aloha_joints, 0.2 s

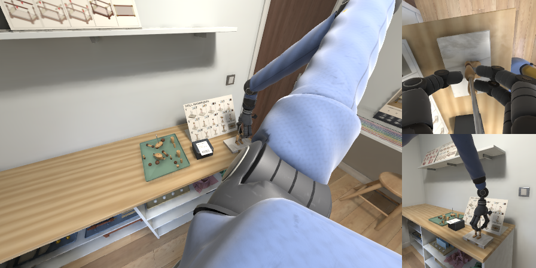R joints 19 121 -67 108 -41 20 -45, 267 -864 88, -3 8 -100, -72 69 7, 21, tips 0 -23 159, 15 21 160, -15 21 160. Torso joints 720. Base. Head -56 40. Camera 99 -81 726, 43 -63 -65, -83 -56 0
[0.326, 2.106, -1.173, 1.877, -0.713, 0.344, -0.785, 0.14, 0.000, -0.023, 0.159, 0.015, 0.021, 0.160, -0.015, 0.021, 0.160, 0.720, 0.000, 0.000, 0.000, -0.981, 0.695]

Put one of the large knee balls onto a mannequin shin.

[0.332, 2.127, -1.167, 1.888, -0.717, 0.356, -0.784, 0.15, 0.000, -0.025, 0.159, 0.015, 0.023, 0.160, -0.015, 0.023, 0.160, 0.720, 0.000, 0.000, 0.000, -0.978, 0.695]
